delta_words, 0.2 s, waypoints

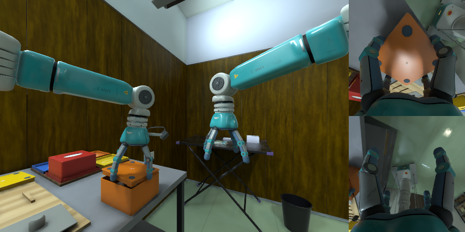R 154 117 426, -2 100 0, 56 1 -83, 126, tips 0 -73 123, 72 0 123, 0 73 123, -72 0 123. L -125 158 399, -10 99 -3, 87 7 -48, 116, tips 0 64 124, 62 0 125, 0 -65 125, -63 0 125. Base. Head 0 0. Camera 242, 0 0 100, 100 0 0

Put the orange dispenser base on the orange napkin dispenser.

R right 0t500500500i499500500m500500500r500500500 L right 2 down 3 close 15t500486502i484502502m500523503r519502502 B500500500
